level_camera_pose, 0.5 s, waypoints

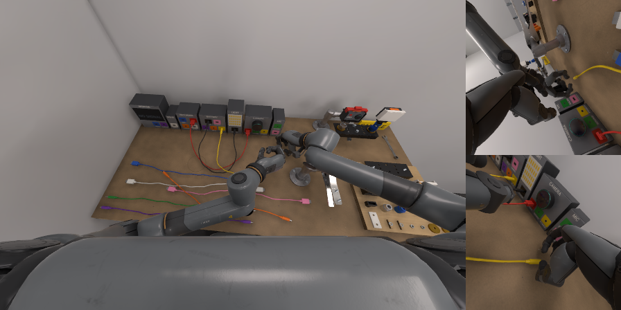R 233 596 405, -6 100 4, -39 -6 92, 7, tips 18 29 107, 25 62 107, 6 44 73, -13 40 65. L 138 484 326, 5 29 96, -100 2 5, 15, tips 25 -25 124, 26 -72 125, 6 -40 103, -12 -33 68. Base. Head 0 58. Camera 1440, 0 85 53, 100 0 0
R558649351494600504461494592007t500500500i500500500m500500500r500500500 L534621332505529596400502505015t500500500i500500500m500500500r500500500 B500500500 E500500

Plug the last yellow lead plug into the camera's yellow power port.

R558651351495600504461494592011t500498501i500504501m500500502r500500502 L535621332505529596400502505015i501500500m500498507r500500499 B500500499
